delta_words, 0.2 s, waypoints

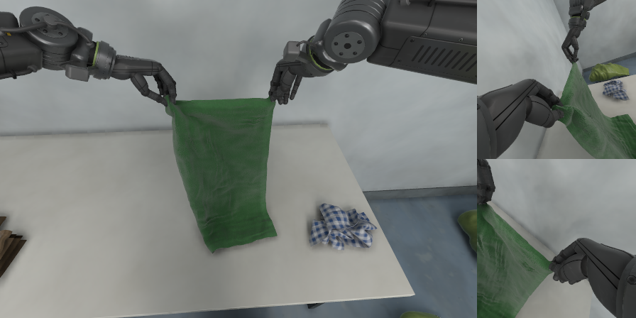R 83 270 408, -23 97 -6, -24 0 97, 0, tips 19 45 101, 18 53 108, 4 33 99, -11 38 102, -23 40 92. L -156 271 403, 35 93 -5, -79 27 -56, 0, tips 13 -37 103, 18 -50 105, 6 -49 106, -11 -42 102, -23 -44 92. Base. Head 0 49. Camera 1500, 0 75 66, 100 0 0

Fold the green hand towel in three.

R up 1 tipright 1t500528478i497467484m500500500l500500500 L up 1 tipaway 0 close 1t506466476i498523489m499515492r500500500l500500500 B500500500
